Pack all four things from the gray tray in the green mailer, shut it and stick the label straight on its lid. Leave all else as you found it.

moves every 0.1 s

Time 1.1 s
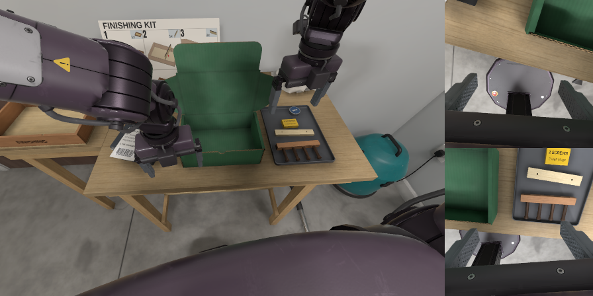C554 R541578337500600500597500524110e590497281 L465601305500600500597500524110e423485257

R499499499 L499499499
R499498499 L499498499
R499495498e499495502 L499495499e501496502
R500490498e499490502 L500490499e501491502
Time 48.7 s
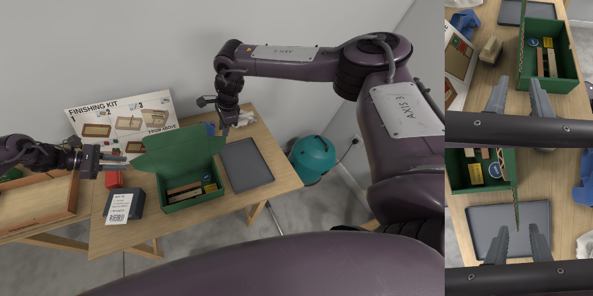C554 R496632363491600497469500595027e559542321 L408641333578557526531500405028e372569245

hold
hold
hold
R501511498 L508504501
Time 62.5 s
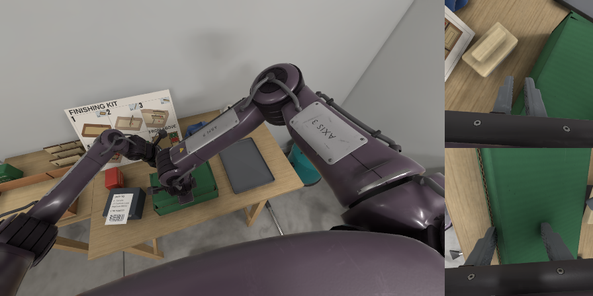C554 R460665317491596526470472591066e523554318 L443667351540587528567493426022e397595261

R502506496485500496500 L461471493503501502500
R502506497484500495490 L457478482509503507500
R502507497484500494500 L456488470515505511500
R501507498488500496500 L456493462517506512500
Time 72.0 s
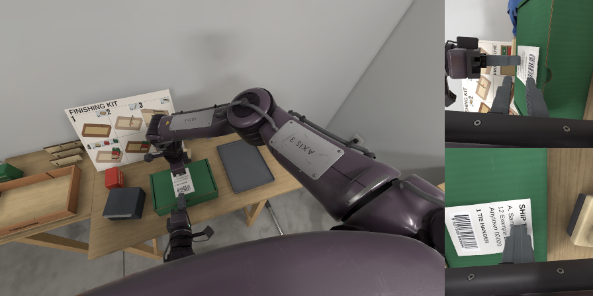C554 R452669338500600500469500595000e511562312 L457659308485526595505596474026e412617204

R502491493 L472481475500500501540
R507491482 L468481479501500500527
R511497473 L469481480
R509505479 L470481479500501500500
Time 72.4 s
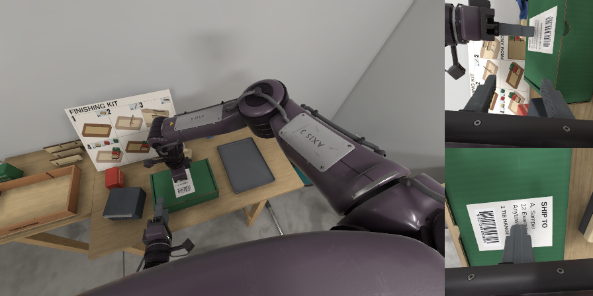C554 R455667329500600500469500595000e517560315 L443651299485526595504597474060e398607197

R505511491 L469481479
R501509497 L468482479
R500502499 L468482480e470464498
R501496498 L468482480
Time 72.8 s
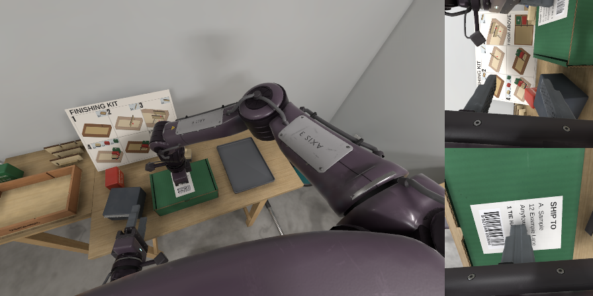C554 R455669329500600500469500595000e518562315 L428643290486526595504596474060e383591194

R502491494 L470482481
R507491482 L479486485
R511497472 L489492491
R509505479 L497496496
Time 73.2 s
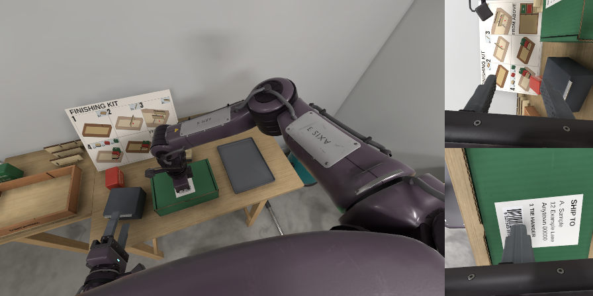C554 R458667321500600500469500595000e522560317 L420639284486526595504596474060e376578194

R505511491
R502509498
hold
hold
L501500499
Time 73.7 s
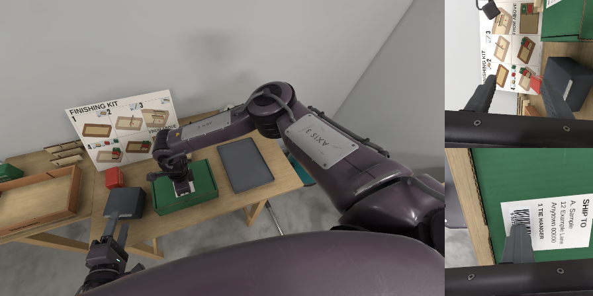C554 R458670320500600500469500595000e522562317 L419639285486526595504597474060e375578195

hold
hold
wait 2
R506481502500500500540e507486505
R515460506500500500540e519472511
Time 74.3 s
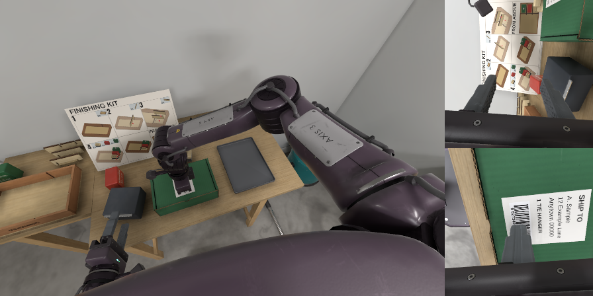C554 R459666320500600500469500595000e523559318 L420638284486526595504596474060e376578194

R531459513500500501540e534470514
R546469517500500501540
R554474519500500500540
R554475520500500500535
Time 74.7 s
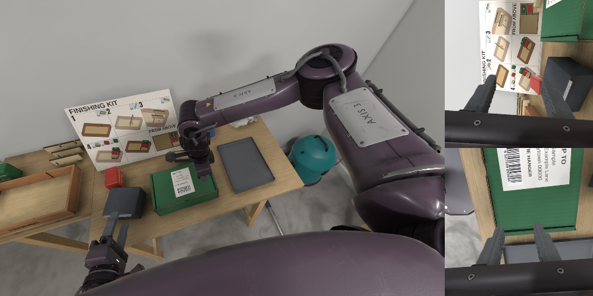C554 R480650328499600500469499595046e543547323 L420638284486526595504596474060e375578194

R552475520
R547477518e543481496
R529487511e522486496
R510496503e504497499
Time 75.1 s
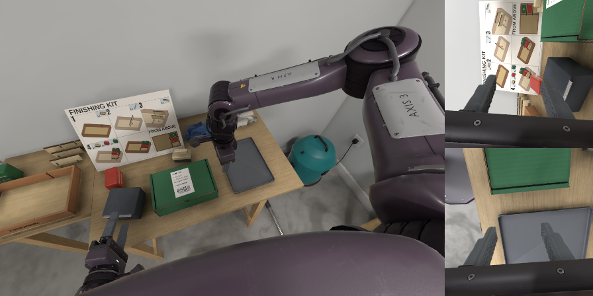C554 R495642334499600500469499595060e560540321 L419638284486526595504596474060e375577194

hold
hold
hold
hold
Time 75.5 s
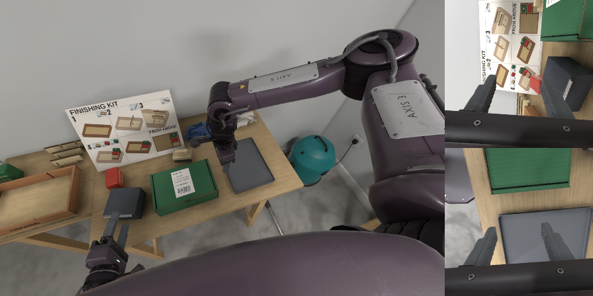C554 R496643334500600500469500595060e561541321 L419639284486526595504596474060e376578194

R501499499
hold
hold
hold
